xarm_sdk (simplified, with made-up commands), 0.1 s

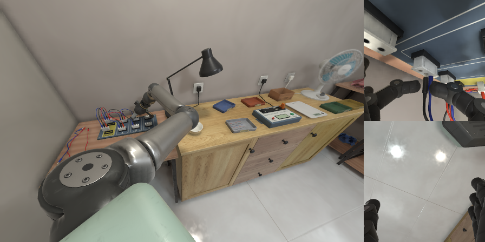R 323 -411 -5, 0 0 -100, 0 100 0, 126, tips 0 -75 145, 23 74 147, 0 74 147, -23 74 147. L 376 795 45, -25 62 -74, -92 -39 -1, 11, tips 0 16 129, 23 -83 143, 0 -13 132, -23 -83 142. Base. Head 45 38. Camera 115 61 552, 55 56 -62, 71 -71 0
right.set_servo_cartesian([322.6, -410.9, -5.4, 180.0, -0.1, -180.0])
right.set_gripper_position(850)
right.move_thumb(0.0, -75.3, 145.1)
right.move_index(23.0, 73.6, 146.7)
right.move_middle(0.0, 73.6, 146.7)
right.move_ring(-23.0, 73.6, 146.7)
left.set_servo_cartesian([376.0, 794.7, 45.2, -179.4, 42.1, -66.8])
left.set_gripper_position(72)
left.move_thumb(0.0, 15.7, 129.2)
left.move_index(23.0, -82.6, 142.8)
left.move_middle(0.0, -12.6, 131.6)
left.move_ring(-23.0, -82.6, 142.4)
base.move(0.0, 0.0, 0.0)
head.move(45.0, 38.1)

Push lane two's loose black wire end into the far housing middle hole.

right.set_servo_cartesian([322.7, -411.1, -5.5, 180.0, -0.1, -180.0])
left.set_servo_cartesian([376.1, 794.6, 45.2, -179.4, 42.1, -66.8])
left.set_gripper_position(90)
left.move_thumb(0.0, 16.8, 129.2)
left.move_index(23.0, -96.2, 134.1)
left.move_middle(0.0, -15.0, 131.2)
left.move_ring(-23.0, -96.6, 133.7)
